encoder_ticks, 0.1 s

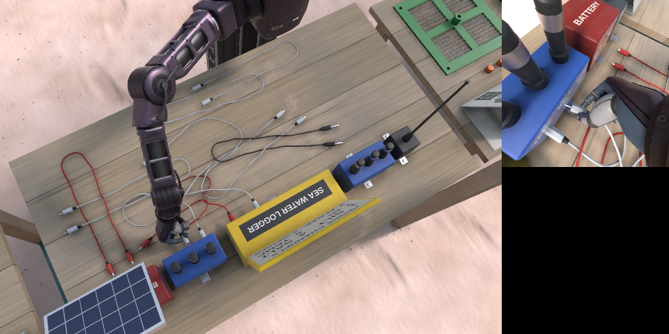R joints -63 116 18 66 -66 34 -92, 494 -542 44, 34 42 -84, 7 -90 -42, 2, tips 11 30 104, 13 50 105, 6 38 52, -8 36 47, -18 35 43. Torso joints 637. Base. Camera 711 -523 1231, -24 20 -95, 50 86 6
1334,3364,2254,2802,1296,2431,1002,2,11,30,104,13,50,105,6,38,52,-8,36,47,-18,35,43,637,0,0,2048

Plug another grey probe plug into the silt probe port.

1398,3349,2194,2853,1247,2423,1073,0,17,41,101,14,40,102,6,37,53,-9,36,46,-18,35,43,637,0,0,2048
